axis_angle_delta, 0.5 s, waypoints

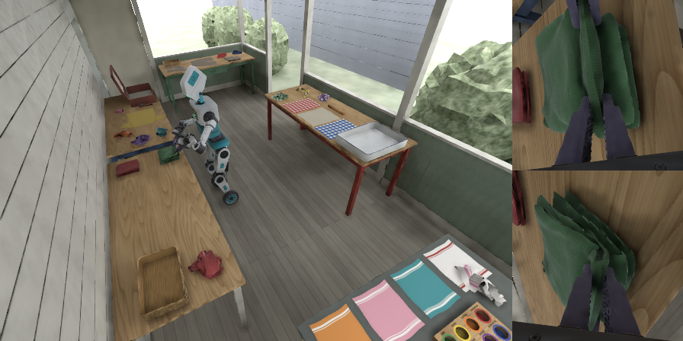R 415 -83 76, 63 42 -66, -73 3 -68, 13. L 420 38 77, 63 -37 -68, -73 2 -68, 13. Base. Camera 635 2283 1506, -34 -69 -64, -88 48 -5

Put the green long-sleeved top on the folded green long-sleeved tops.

right position: -0.1 -0.1 0.5; rotation: -0.02 1.00 -0.01 2.4; gripper: 2.8
left position: -0.1 0.0 0.4; rotation: 0.20 0.98 0.00 2.5; gripper: 2.8
base: 0.0 0.0 0.0
